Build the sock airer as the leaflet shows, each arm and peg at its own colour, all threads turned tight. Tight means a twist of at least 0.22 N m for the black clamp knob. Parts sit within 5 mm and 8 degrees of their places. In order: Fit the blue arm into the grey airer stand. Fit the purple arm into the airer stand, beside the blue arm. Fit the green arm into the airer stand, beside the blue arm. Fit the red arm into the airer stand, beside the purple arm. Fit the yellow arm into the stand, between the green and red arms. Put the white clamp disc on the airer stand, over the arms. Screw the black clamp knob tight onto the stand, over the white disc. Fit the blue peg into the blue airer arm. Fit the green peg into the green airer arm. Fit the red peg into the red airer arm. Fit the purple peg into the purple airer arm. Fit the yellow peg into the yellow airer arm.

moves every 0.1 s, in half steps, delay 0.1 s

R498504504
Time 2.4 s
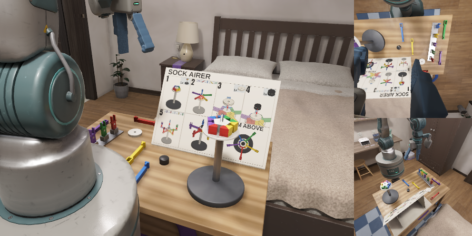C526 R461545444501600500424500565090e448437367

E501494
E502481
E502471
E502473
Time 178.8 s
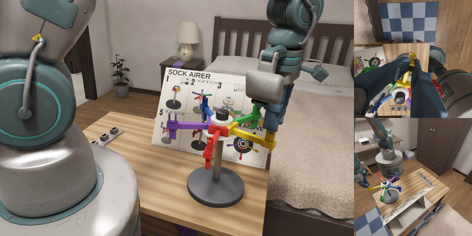C526 R554574383500600499437500422009e489447363

R500514503
R500514503
R500514503
R501514504
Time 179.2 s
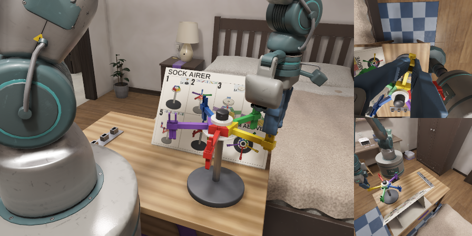C526 R554577383500600499437500422009e491448364

R501514504
R501514504
R500514503
R500514503
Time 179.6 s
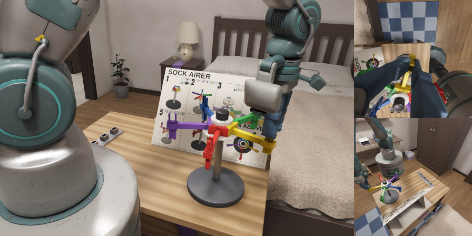C526 R554579383500600499437500422009e492449364

R500514503
R501514504
R501514504
R501512504
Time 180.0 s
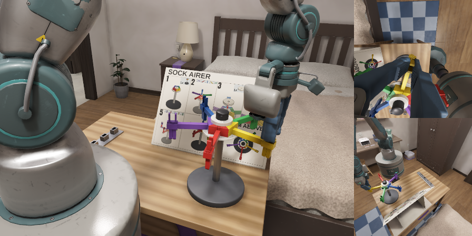C526 R554581383500600499437500422009e493450365

hold
hold
R500502503
hold
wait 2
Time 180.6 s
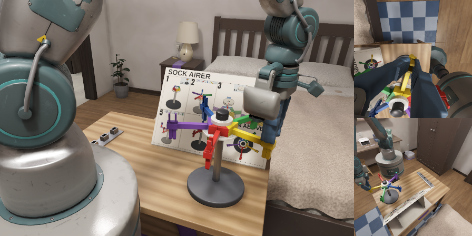C526 R554582383501600499437500422009e494450365

hold
hold
R501504504500500500513
hold
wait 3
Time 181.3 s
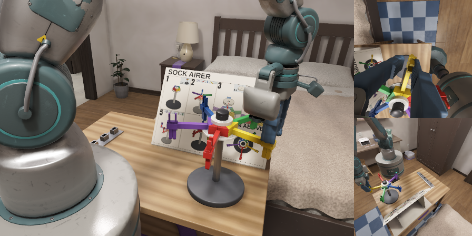C526 R554582383501600500437500422022e494450365

hold
R500496503
R498488501
R497476500
R498468501
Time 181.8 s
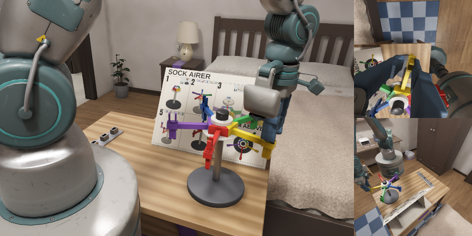C526 R554579383501600500437500422022e492449364

R497458503498500501528
R493450501
R482444497500500500500
R467444491
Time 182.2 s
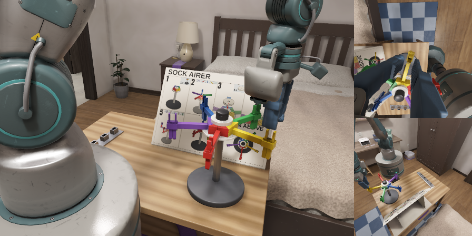C526 R552569382501600499437500422022e485445361

R460454489
R464470491
R476490496500500503500
R487508500
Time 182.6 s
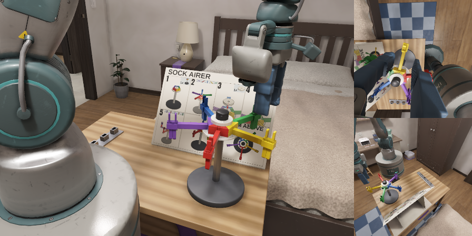C526 R545562380501600500437500422050e476441358

R497514503
hold
hold
hold
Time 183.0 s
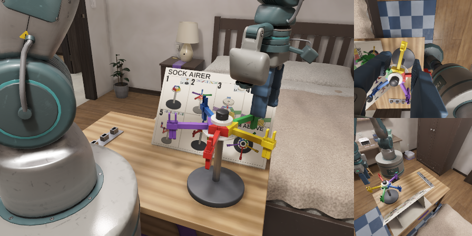C526 R545563380500600500437500422050e476441358

R500502503
hold
hold
hold
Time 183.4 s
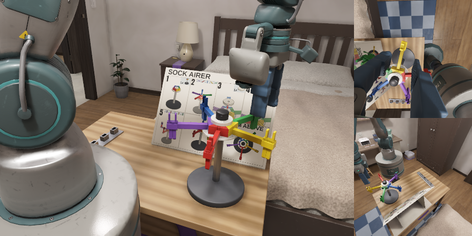C526 R544563379500600500437500422050e476441358

hold
hold
hold
hold
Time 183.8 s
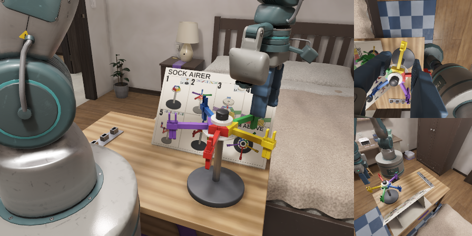C526 R544563380500600500437500422050e476441358

done
